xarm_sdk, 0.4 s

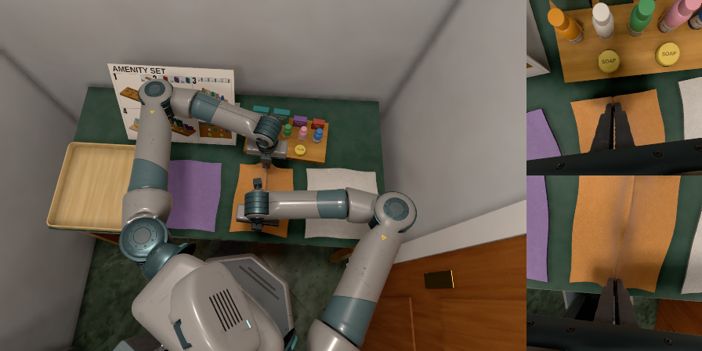R 320 101 61, 0 0 -100, 52 -85 0, 4. L 508 216 61, 0 0 -100, 52 -85 0, 4. Base. Camera 156 -47 1161, 27 21 -94, 62 -78 0
right.set_servo_cartesian([320.1, 100.8, 60.9, -179.9, -0.2, 31.5])
right.set_gripper_position(28)
left.set_servo_cartesian([507.7, 215.8, 61.2, -180.0, -0.1, 31.7])
left.set_gripper_position(27)
base.move(0.0, 0.0, 0.0)

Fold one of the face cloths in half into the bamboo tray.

right.set_servo_cartesian([319.4, 99.8, 115.8, -180.0, 0.0, 31.0])
right.set_gripper_position(27)
left.set_servo_cartesian([508.3, 216.1, 115.8, -179.8, 0.0, 31.6])
left.set_gripper_position(25)
base.move(0.0, -0.1, 0.0)
